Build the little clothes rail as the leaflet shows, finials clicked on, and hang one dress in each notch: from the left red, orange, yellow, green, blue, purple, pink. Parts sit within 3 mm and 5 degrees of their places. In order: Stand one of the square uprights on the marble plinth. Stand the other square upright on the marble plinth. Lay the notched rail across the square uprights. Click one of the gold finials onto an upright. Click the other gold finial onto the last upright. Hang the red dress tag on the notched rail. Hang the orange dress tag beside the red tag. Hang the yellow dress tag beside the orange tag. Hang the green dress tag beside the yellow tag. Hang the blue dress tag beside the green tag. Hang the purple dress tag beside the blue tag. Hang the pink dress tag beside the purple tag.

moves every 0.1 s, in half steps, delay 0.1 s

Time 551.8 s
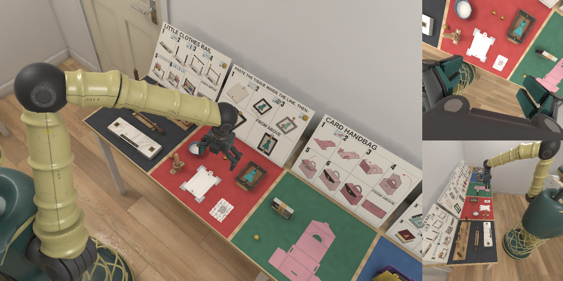C555 R515750411500600500586500448112e408640387

hold
Re506494487
Re516484467
Re522478456
Re519482461
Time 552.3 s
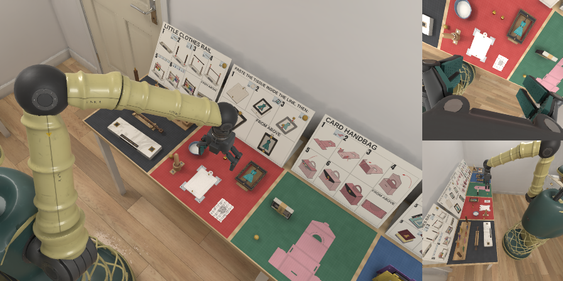C555 R515750411500600500586500448112e411637382

hold
hold
hold
hold
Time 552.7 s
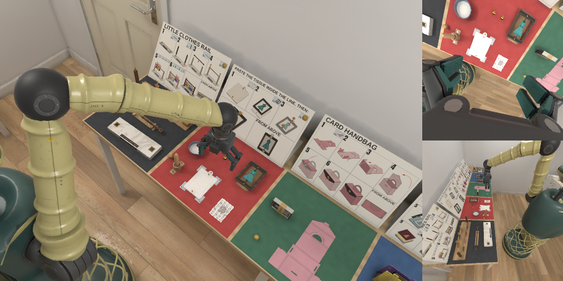C555 R515750411500600500586500448112e412636379

hold
B507500500
B522500500
B536500500
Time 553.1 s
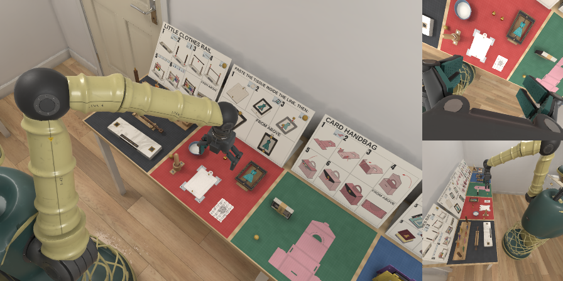C555 R517749414500600500586500448112e415636383

R504506508 B544500500
B544500500
B537500500
B523500500
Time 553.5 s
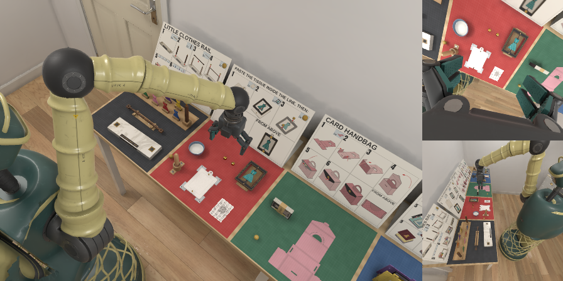C555 R527750431500600500586500448112e424636398

hold
hold
hold
hold
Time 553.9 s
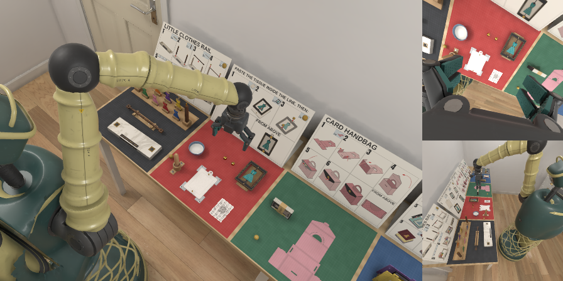C555 R527750431500600500586500448112e425636400

hold
hold
hold
hold
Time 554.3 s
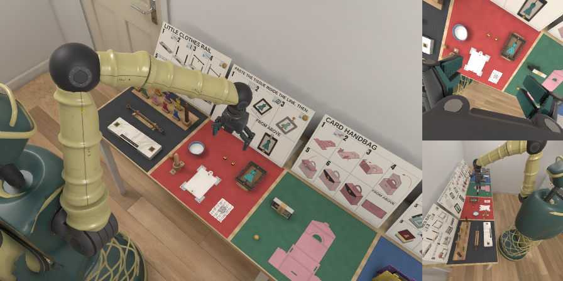C555 R528750432500600500586500448112e425636400

hold
R489504520500502500460
R476510540500502500460
R464516564500504500460
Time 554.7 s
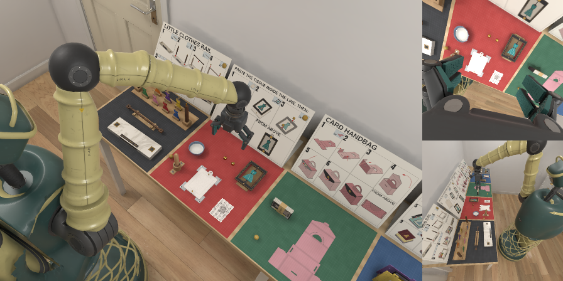C555 R524752438500600500585500447081e423637403

R456520580500506500460
R452524585500506500465e478516534
R451526586500506500500e491508518
R454524586500506500500e505502504
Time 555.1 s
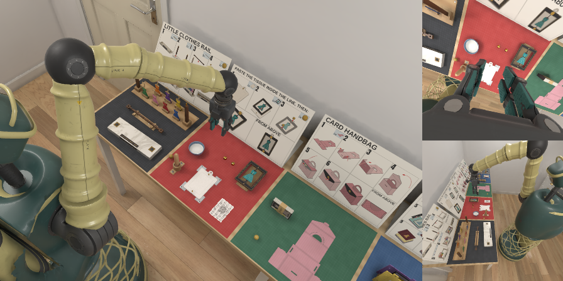C555 R515757454500600499583500444037e419641410

R453522588503506500500e504506508
R451524586503506500500e507506511
R450524588500506500500e517506508
R453524588502506501500e521508512
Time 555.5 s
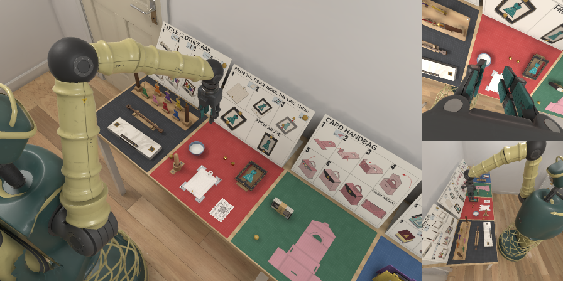C555 R505762473500600499580499440037e421642412

R454524586502506501500e524510514
R451522586502506501500e527510514
R451524586503504500500e526514519
R455526584503504500500e528518523
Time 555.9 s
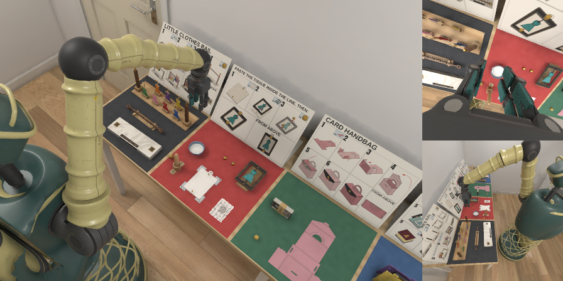C555 R494767493500600499577500437037e425645417

R457530579502506501500e518524532
R470536556e509524533
R481540533501502498500e518518522
R492532514e528508507
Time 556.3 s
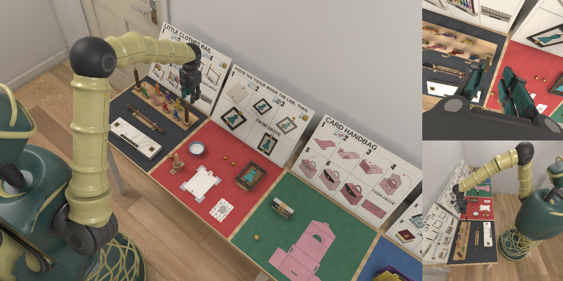C555 R487775506500600499575499434037e429650424

R499524502502500501500e527504501
R501512498e517500498
hold
hold
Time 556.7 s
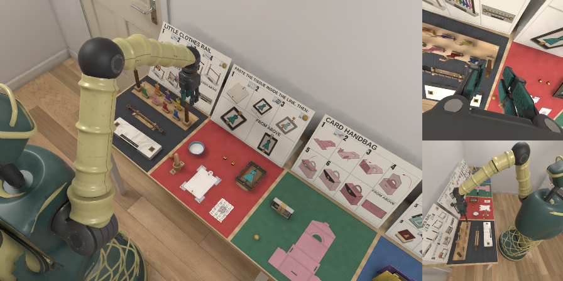C555 R487778506500600500575500434037e432651424

hold
hold
hold
hold
R497520503
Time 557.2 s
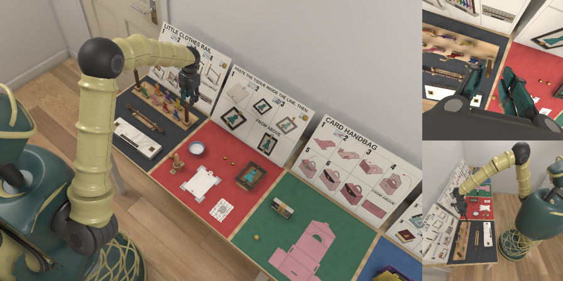C555 R487779506500600500575500434037e432651424

R496544505
R495558506
R495558506501498498500
R496546502
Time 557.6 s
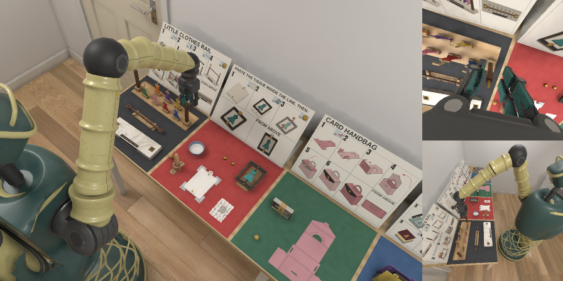C555 R486791507500600500576500435037e434655429

R497530500
R500514500
hold
hold
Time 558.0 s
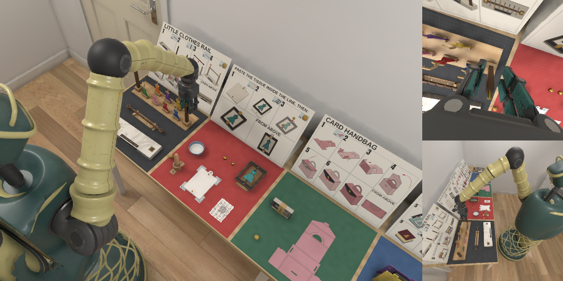C555 R486794507500600500576500435037e435657431

R500498500500500500464
hold
hold
hold
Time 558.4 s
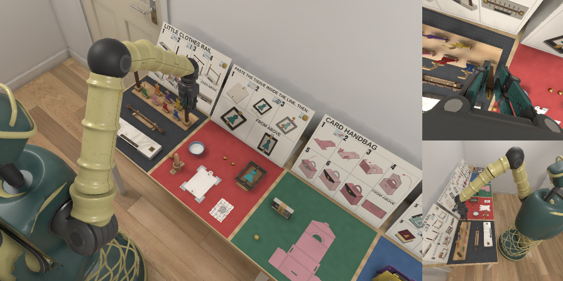C555 R486794507500600500576500435013e435657430

hold
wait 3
R498478499
R497456497
R489440488
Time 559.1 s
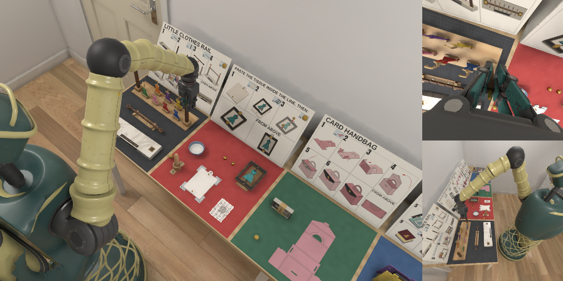C555 R486787507500600501576500435013e434655428

R478442477
R455464454500498500500
R435490434
R428504427497498500500
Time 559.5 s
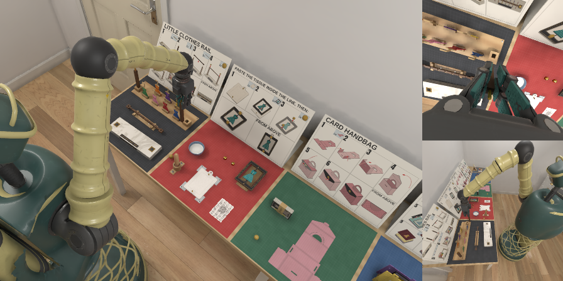C555 R474781496501600501577500436013e426646418

R428506424497498500500e478464444
R428506424499498502500e486464437
R428504424
R427502425499498502500
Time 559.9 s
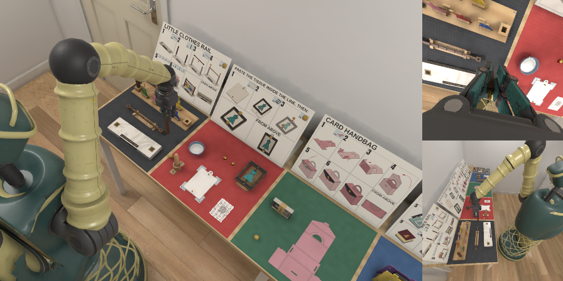C555 R458783479501600501577500437013e419639406

R430506428497496500500e476474447
R446514443e504482460
R463522460
R481524479
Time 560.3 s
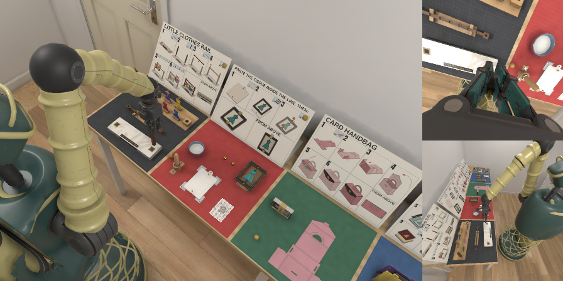C555 R448785468501600500578499438013e416635398

R491522492
R497512500
hold
hold
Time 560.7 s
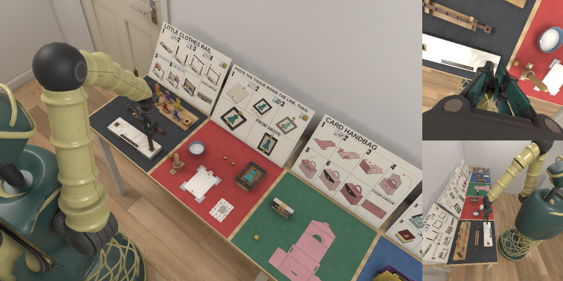C555 R447788468500600500578500438013e417636399

hold
hold
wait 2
R500500497
R500500497503498500500
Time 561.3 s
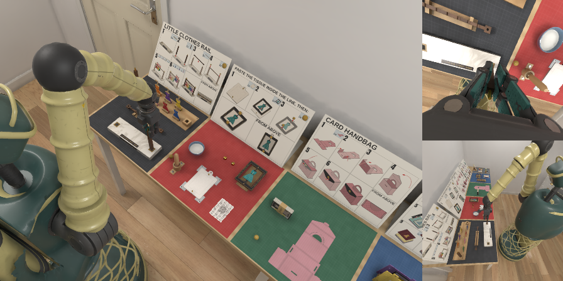C555 R447788468500600500578499438013e417635399

R500502497
R498506499500500500500
R499512502
R500516503
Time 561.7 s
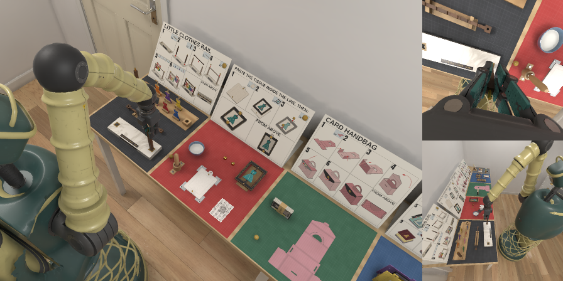C555 R447790467501600501579500438013e417636400

R500518500
R501516498
R500510500
hold
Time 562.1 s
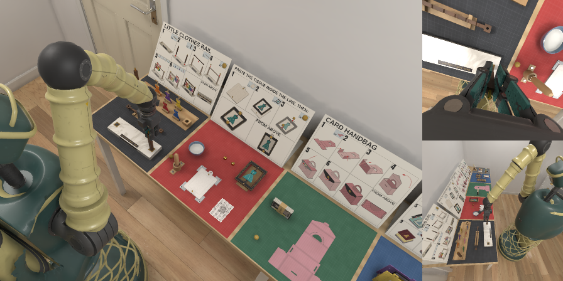C555 R447793467500600501579500438013e419637402

hold
R498500499500500500517
hold
hold
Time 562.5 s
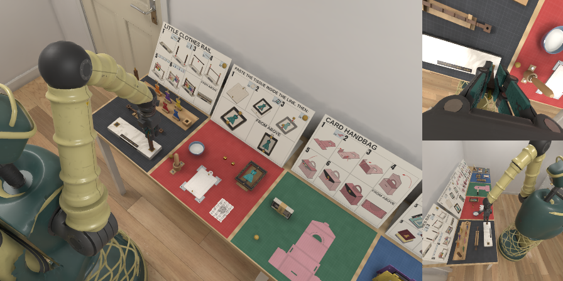C555 R447793467500600500579500438028e419637403

hold
hold
hold
R500474500500500500506
R500446503
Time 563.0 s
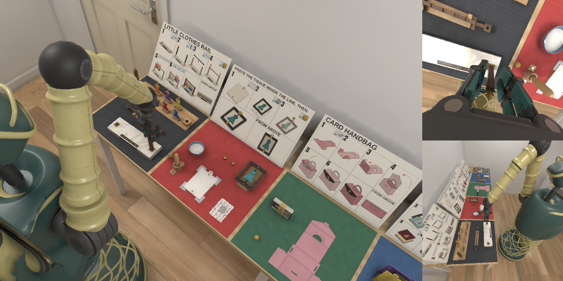C555 R447791467500600500579500438031e418636401

R495422509
R491416524
R484444561e503496493
R476482594e521516540
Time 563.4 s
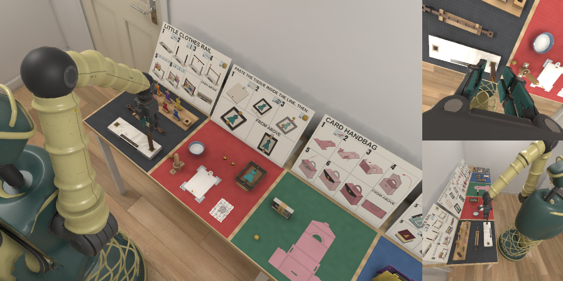C555 R445775474501600501579500438036e415633393

R475504611499502502500e531526564
R471506610500502500500e527530568
R471504605e533532565
R471504605e528538567
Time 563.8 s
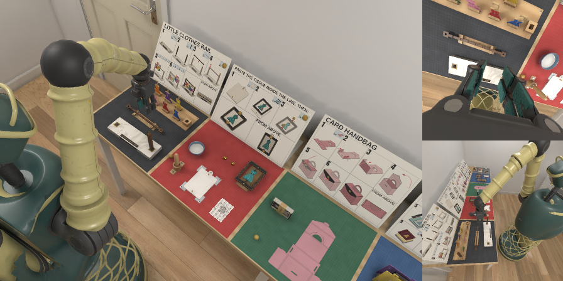C555 R439776497501600500578499438036e421640408

R472506608502502501500e531540566
R472506608e522544569
R470506607e519548569
R470506607503502500500e522552569
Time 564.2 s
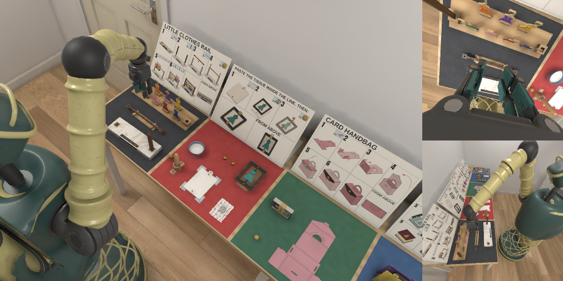C555 R433777521500600500577499437036e425649423

R472506608e513556570
R470506607502502501500e519562569
R467506607e519568569
R473506604e523572567
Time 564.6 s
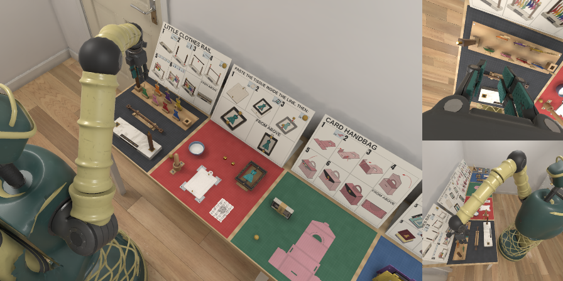C555 R427778545500600499576500435036e429663439

R477504589503502500500e515564558
R482504570e511554547
R485502547e513540531
R491502531e513528518
